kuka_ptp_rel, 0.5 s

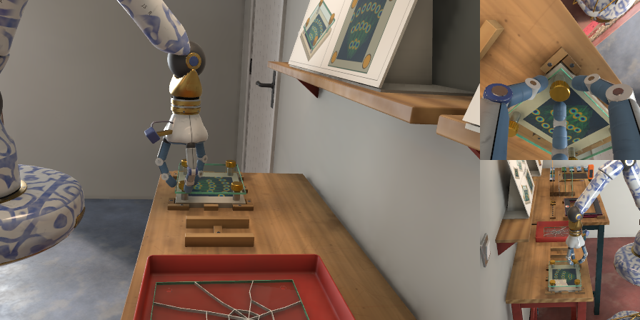R joints 13 21 27 120 -14 42 -84, 436 72 52, 0 0 -100, -30 95 0, 35, tips 0 -25 147, 22 13 147, -22 13 147. Torso joints 498. Base. Camera 462 -717 342, 11 95 -29, 99 -10 6

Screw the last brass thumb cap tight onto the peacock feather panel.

PTP_REL {A1 11.21, A2 3.23, A3 13.75, A4 -0.08, A5 -8.92, A6 1.86, A7 -53.55}
GRIP(34.9)
